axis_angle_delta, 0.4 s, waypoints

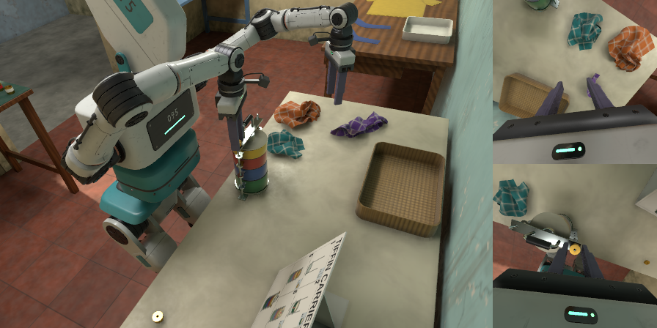R 322 53 241, 0 0 -100, 24 -97 0, 34. L 510 393 247, 0 0 -100, -59 81 0, 60. Base. Camera 737 -621 855, -38 65 -66, 89 45 -6

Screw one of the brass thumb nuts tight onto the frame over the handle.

right position: 0.0 0.0 0.0; rotation: 0.00 0.00 1.00 46.6
left position: 0.0 0.0 0.0
base: 0.0 0.0 0.0
